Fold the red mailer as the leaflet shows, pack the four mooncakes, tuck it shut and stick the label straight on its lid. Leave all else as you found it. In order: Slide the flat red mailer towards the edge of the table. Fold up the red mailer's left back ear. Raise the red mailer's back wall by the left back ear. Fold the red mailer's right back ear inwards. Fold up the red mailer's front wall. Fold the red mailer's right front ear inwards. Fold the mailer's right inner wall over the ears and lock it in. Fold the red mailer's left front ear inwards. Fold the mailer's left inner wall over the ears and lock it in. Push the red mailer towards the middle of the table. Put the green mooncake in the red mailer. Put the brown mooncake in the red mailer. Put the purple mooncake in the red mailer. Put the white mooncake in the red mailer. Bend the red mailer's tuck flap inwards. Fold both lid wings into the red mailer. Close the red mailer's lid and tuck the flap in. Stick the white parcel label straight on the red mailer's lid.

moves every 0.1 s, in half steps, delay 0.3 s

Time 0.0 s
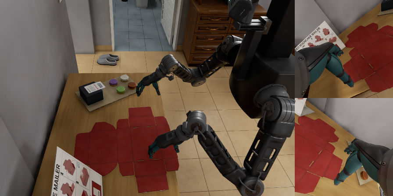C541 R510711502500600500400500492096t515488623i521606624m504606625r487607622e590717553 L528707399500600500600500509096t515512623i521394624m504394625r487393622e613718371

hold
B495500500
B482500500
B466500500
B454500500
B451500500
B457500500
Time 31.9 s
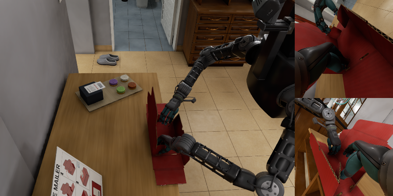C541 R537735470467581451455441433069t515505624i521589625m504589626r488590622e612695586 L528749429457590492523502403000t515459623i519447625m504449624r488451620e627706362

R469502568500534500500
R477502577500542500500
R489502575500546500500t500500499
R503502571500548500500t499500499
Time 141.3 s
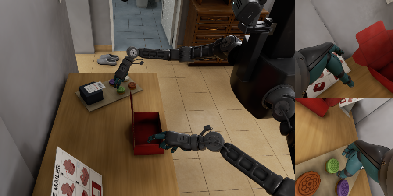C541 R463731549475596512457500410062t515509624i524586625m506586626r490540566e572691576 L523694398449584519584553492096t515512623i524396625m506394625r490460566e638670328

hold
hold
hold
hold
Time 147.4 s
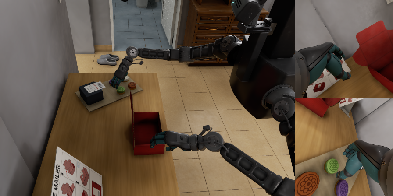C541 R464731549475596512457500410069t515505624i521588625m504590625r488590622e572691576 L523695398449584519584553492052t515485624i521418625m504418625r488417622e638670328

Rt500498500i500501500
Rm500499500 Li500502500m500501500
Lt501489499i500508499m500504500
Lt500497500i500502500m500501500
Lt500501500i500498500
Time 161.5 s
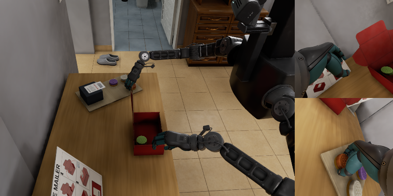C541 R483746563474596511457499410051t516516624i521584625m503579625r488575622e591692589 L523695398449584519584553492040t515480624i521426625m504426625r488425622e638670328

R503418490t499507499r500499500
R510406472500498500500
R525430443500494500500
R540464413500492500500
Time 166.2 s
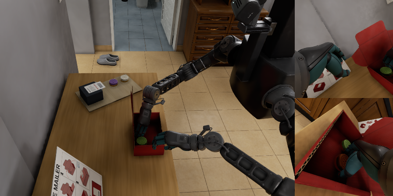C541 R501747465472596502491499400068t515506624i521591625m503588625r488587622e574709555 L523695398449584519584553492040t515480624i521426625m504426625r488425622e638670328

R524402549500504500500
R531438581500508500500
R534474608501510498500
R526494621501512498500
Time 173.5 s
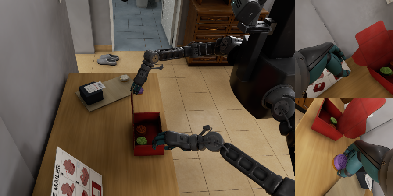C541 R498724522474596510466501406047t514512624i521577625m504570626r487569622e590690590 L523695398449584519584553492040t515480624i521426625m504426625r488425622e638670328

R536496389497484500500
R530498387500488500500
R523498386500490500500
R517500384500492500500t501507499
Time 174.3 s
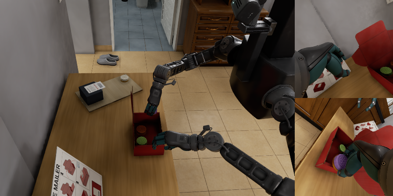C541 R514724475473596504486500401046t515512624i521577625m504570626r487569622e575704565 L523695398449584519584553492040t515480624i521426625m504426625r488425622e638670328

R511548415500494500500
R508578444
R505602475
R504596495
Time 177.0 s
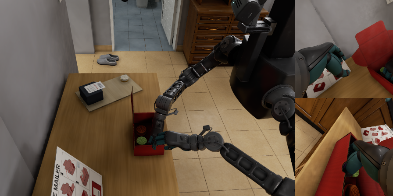C541 R518748445473596502491499400048t515511624i521578625m504571626r487569622e575713546 L523695398449584519584553492040t515480624i521426625m504426625r488425622e638670328

Rt500497500m500510499r500512500
hold
Rr500502500
R500492500t500501500
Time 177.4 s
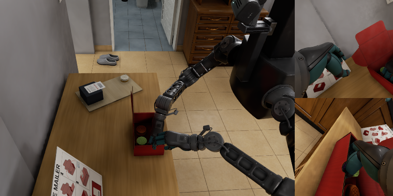C541 R518748446473596502491499400069t515502624i521587625m504587625r487584622e575713546 L523695398449584519584553492040t515480624i521426625m504426625r488425622e638670328

R500452500502500501500t500501500
R499410504t500502500
R496394523t500503500
R491404548501502498500
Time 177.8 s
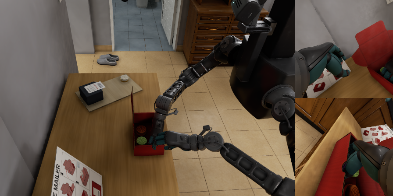C541 R518744446472596502491500400069t515503624i521587625m504588625r487588622e574712546 L523695398449584519584553492040t515480624i521426625m504426625r488425622e638670328

R490442580501506498500
R489476606500506500500
R487496620498506499500
R486498622501506498500
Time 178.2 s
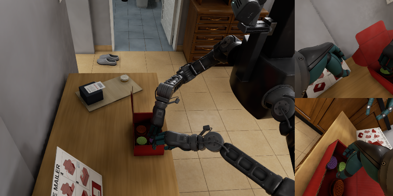C541 R517725452472596503490500400067t515506624i521587625m504588625r487588622e571707553 L523695398449584519584553492040t515480624i521426625m504426625r488425622e638670328

R483498619501506498500
R481498618500508500500e546466581
R476500618500510500500
R470502616501512498500
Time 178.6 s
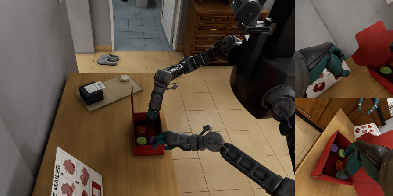C541 R514724478473596504486500401066t515506624i521587625m504588625r487588622e579700573 L523695398449584519584553492040t515480624i521426625m504426625r488425622e638670328

R460502613501514498500
R457504610500516500500
R452508609502514501500
R449510609503510500500
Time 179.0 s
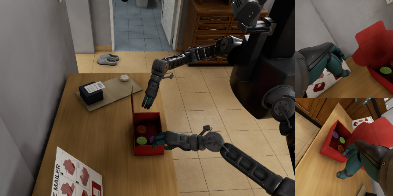C541 R507724506473596506477500403066t515506624i521587625m504588625r487588622e588692588 L523695398449584519584553492040t515480624i521426625m504426625r488425622e638670328

R444510607501508498500
R441510607500508500500
R442512606500508500500
R445512605502508501500
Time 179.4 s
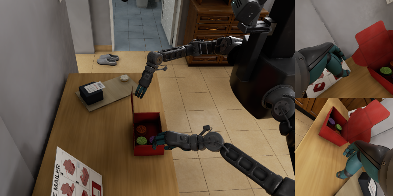C541 R498725527474596508469500405066t515506624i521587625m504588625r487588622e591685594 L523695398449584519584553492040t515480624i521426625m504426625r488425622e638670328

R442512606502508501500
R442512606503508500500
R442512606501506498500
R444512607502506501500
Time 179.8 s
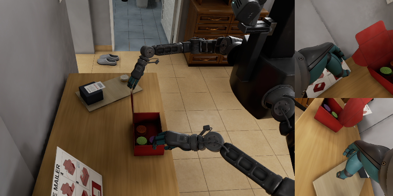C541 R485728553474596510463500407066t515506624i521587625m504588625r487588622e590684594 L523695398449584519584553492040t515480624i521426625m504426625r488425622e638670328

R444510607502508501500
R447510599502508501500
R465506562
hold
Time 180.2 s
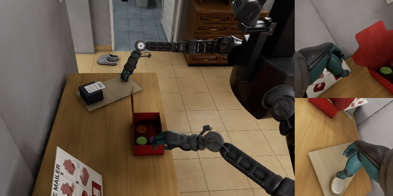C541 R474730573475596511460499408066t515506624i521587625m504588625r487588622e581684589 L523695398449584519584553492040t515480624i521426625m504426625r488425622e638670328

hold
hold
R500524503
R496548505
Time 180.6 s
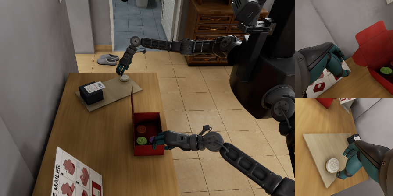C541 R468731583475596511458499409066t515506624i521587625m504588625r487588622e575683586 L523695398449584519584553492040t515480624i521426625m504426625r488425622e638670328

R499560502
R500556500
R500546503
R500532503
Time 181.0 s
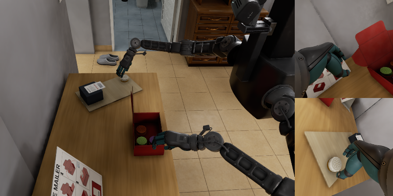C541 R468738584475596511457499410066t515506624i521587625m504588625r487588622e574686583 L523695398449584519584553492040t515480624i521426625m504426625r488425622e638670328

R500516500
R500506500501500498500
hold
hold
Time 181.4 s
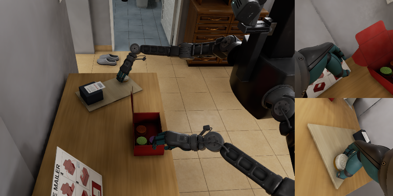C541 R468746584474596511457499410066t515506624i521587625m504588625r487588622e573687581 L523695398449584519584553492040t515480624i521426625m504426625r488425622e638670328

Rt500505500i500494500m500495500r500495500
hold
Rt500505500m500495500r500495500
Rt500505500i500494501m500495500r500495500
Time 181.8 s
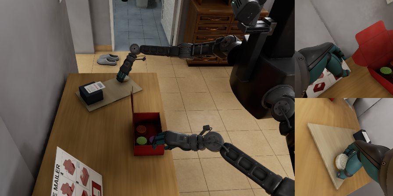C541 R468746584475596511458499409065t515507624i521587625m504587625r487587622e573687581 L523695398449584519584553492040t515480624i521426625m504426625r488425622e638670328

Rm500495500r500495500
Rt500504500m500495500r500495500
Rt500504500i500495500m500495500r500495500
Rt500499500i500496500m500498500r500495500
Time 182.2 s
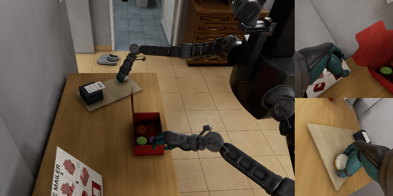C541 R468746584475596511458499409055t515512624i521585625m504581625r487581622e573687581 L523695398449584519584553492040t515480624i521426625m504426625r488425622e638670328

Rm500501500r500495500
Rt500503500i500499500m500499500r500501500
Rt500508500i500496500m500497500r500502500
Rt500508499
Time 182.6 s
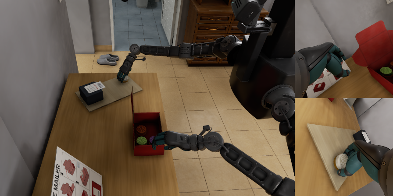C541 R468746584475596511458499409053t515513624i521584626m504578625r487574622e573687581 L523695398449584519584553492040t515480624i521426625m504426625r488425622e638670328

Ri500495500m500496499
Rt500506499i500494500m500495499r500499500
hold
hold
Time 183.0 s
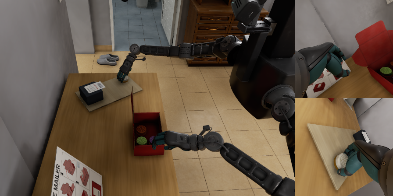C541 R468746584475596511458499409050t515516624i521585625m504578626r487575622e573687581 L523695398449584519584553492040t515480624i521426625m504426625r488425622e638670328

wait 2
R503502503
R502482504
R503454503
R506420487t499506500m500494499r500499500
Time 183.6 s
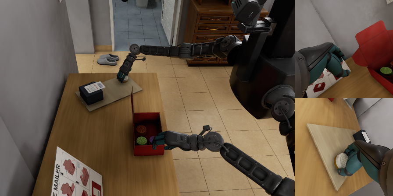C541 R468746584475596511458499409049t516517624i521584625m504578626r487574622e573687581 L523695398449584519584553492040t515480624i521426625m504426625r488425622e638670328

R514406468500498500500
R533430436500496500500
R549466408500494500500e553494537
R559490393498494499500e549498531
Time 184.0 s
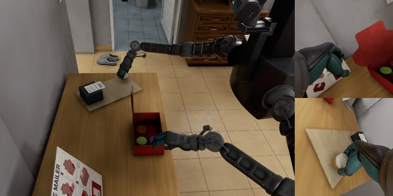C541 R470731581475596512458500409047t515516625i521581626m504576626r487574622e577684586 L523695398449584519584553492040t515480624i521426625m504426625r488425622e638670328

R558494392497492500500e540498524
R555494392497492500500
R556492393497492500500
R558494392498492499500
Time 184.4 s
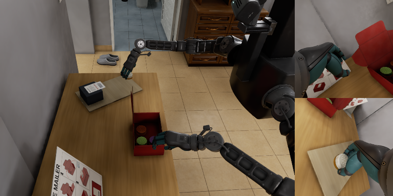C541 R481727560475596511462501408047t515516625i521581626m504576626r487574622e587684593 L523695398449584519584553492040t515480624i521426625m504426625r488425622e638670328

R558494392498494499500
R556492393498494499500
R555492395499492502500
R554494393499490502500
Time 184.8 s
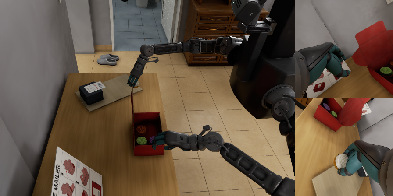C541 R491725540474596510466501406047t515516625i521581626m504576626r487574622e591684594 L523695398449584519584553492040t515480624i521426625m504426625r488425622e638670328

R551494391498490499500
R548494388498486499500
R543496387497484500500
R538498388498484499500
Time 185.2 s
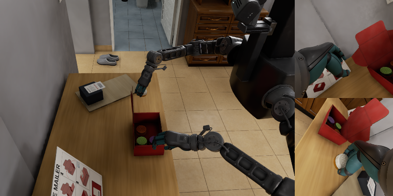C541 R504724514474596508473500404047t515516625i521581626m504576626r487574622e589689591 L523695398449584519584553492040t515480624i521426625m504426625r488425622e638670328

R533500387500486500500
R526500383499486502500
R520506383499488502500
R515532402500490500500
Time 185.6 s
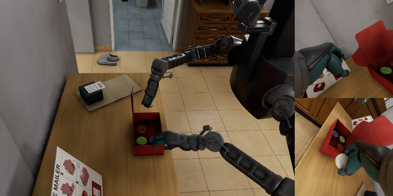C541 R512724492473596505482500402047t515516625i521581626m504576626r487574622e582698579 L523695398449584519584553492040t515480624i521426625m504426625r488425622e638670328

R511566425500492500500
R508596460
R506606487
R503576503
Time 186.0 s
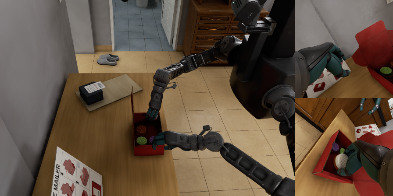C541 R515728470473596503491500400047t515516625i521581626m504576626r487574622e576705564 L523695398449584519584553492040t515480624i521426625m504426625r488425622e638670328

R500536503
R497514500
R498512499
R500508500
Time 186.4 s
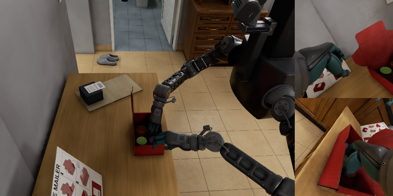C541 R516747466472596502491500400047t515516625i521581626m504576626r487574622e580709563 L523695398449584519584553492040t515480624i521426625m504426625r488425622e638670328

hold
hold
hold
R500500500500500500500
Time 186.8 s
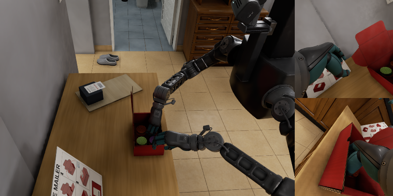C541 R516748466472596502491499400047t515516625i521580625m504576626r487574622e581709562 L523695398449584519584553492040t515480624i521426625m504426625r488425622e638670328

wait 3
Rt500504499i500499500m501498499 Lt500499500i500501500r500504500
Rt500501500i500499500m500499500 Lt501488498i500507499m500503499
Rt500498500i500502500m500502500r500502500 Lt500498500i500501500m499500500
Rt500496500i500504500m500504500r500504500 Lt501486497i500508498m500505499
Rt500492500i500508500m500509500r500511500 Lt500501500i500501500m500500501
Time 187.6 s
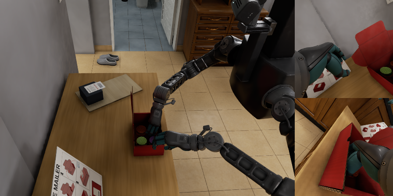C541 R516748466472596502492499400048t514516624i521581625m504577626r487574622e580709562 L523695398449584519584553492035t515477624i521428625m504427625r488428622e638670328

Ri500508500r500511500 Lt501488498i500508499m500503500
Rt501496500 Lt499507502i500497501m500500501
Ri500503500m500501500
Ri501500500
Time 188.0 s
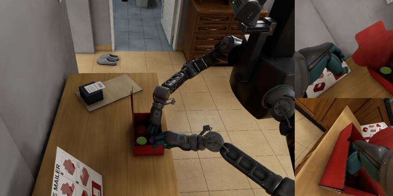C541 R516748466472596502491499400062t514509625i521588626m504585626r487583622e581709562 L523695398449584519584553492024t516470622i521433624m504429625r488429622e638670328

Ri500499500
R500486500i500496500
R502448501501500498500i500501500
R500414503t500509500i500497500m500497499 L495496506
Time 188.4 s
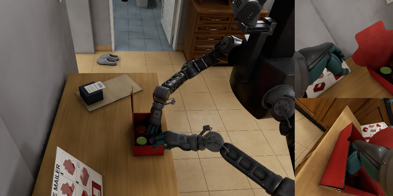C541 R516748466472596502491499400065t515508625i521590626m504586626r487586622e581709562 L523695398449584519584553492031t515476624i521430625m504429625r488429622e638670328

R497400503t500501500i500498500m500500499 L486486520497496497500
R500412513494500498500t500505500i500496500m500499500 L475472539497492495500
R501440533481502494500t500496500i500499500m500501500 L464460561495490493500
R504472548471504491500 L455452575492488491500
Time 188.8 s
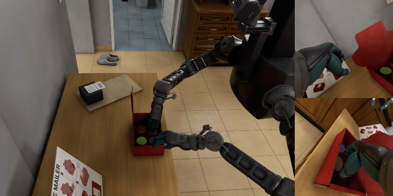C541 R516730466473596501492499400058t515512625i521586626m504584625r487586622e576706563 L521693400450585517585552493032t515476624i521430625m504429625r488429622e635672329

R506494555467504490500 L454448579491486489500
R506506555467502490500 L454446576492486491500e362518580
R506510552467502490500 L454448573492486491500e369496583
R506512552467504490500 L454448576491486489500e377480590
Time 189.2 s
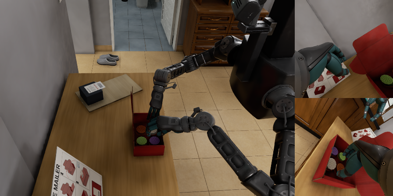C541 R517724474477596485489482402061t515509625i521585626m504585625r487586622e583703574 L513684413454588510589546498032t515476624i521430625m504429625r488429622e611685341

R506512552467504490500e564500530 L454450579492486491500e389470594
R506516552467502490500e562510516 L453460581494488492500e406466593
R507524548467502490500 L450478581497492495500
R506534539471504491500 L453498578
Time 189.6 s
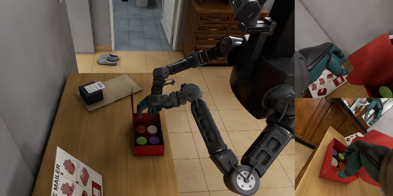C541 R519726485483591462485459410061t515509625i521585626m504585625r487586622e596701583 L504673429460592500592540505032t515476624i521430625m504429625r488429622e585681360

R504544519483502496500 L459530567
R503542503 L470550551499500502500
R501524496 L485554524
L495544506500500500500
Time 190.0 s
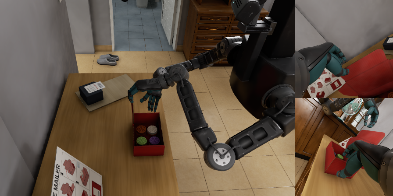C541 R520733492487582444481443420061t515509625i521585626m504585625r487586622e606706582 L494673446463593497593537508032t515476624i521430625m504429625r488429622e573678376

L501526498
Ri500499500m500499501
Rm500498501
hold
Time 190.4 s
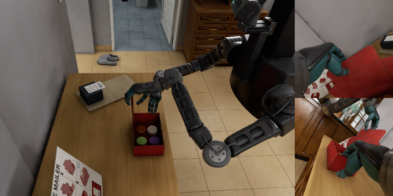C541 R520735492486581443482442421063t515508625i521586626m504587625r487586622e607707581 L492682449463593497593537508032t515476624i521430625m504429625r488429622e574682379

Rm500498501
hold
Ri500498500 L500498497
Rm500497501
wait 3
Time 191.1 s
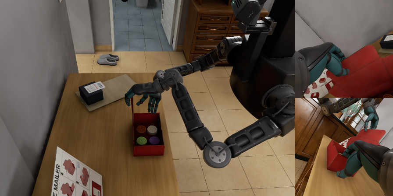C541 R520735492486581443482442421062t515508625i521585626m504586625r487586622e607707581 L492682449463593497592537508032t515476624i521430625m504429625r488429622e574682378

Rm499497501
R503508497
R503510497
Ri500499499
Rm500497500
hold
Rm500496500
Ri500500501
hold
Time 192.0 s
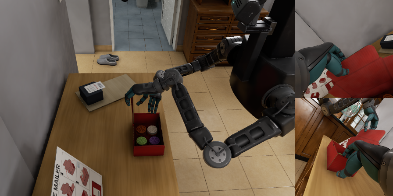C541 R520735492486581443482441421062t515508625i521585625m504586625r487586622e607708581 L492682449463593497592537508032t515476624i521430625m504429625r488429622e574682378

hold
Lt500495500i500504500m500505500r500505500
hold
Rm499495500 Lt500495500i500504500m500506500r500505500
Lt500496500i500504500m500506500r500505500
Lt500496500i500504500m500505500r500505500
R500510497 Li500504500m500506499r500505500
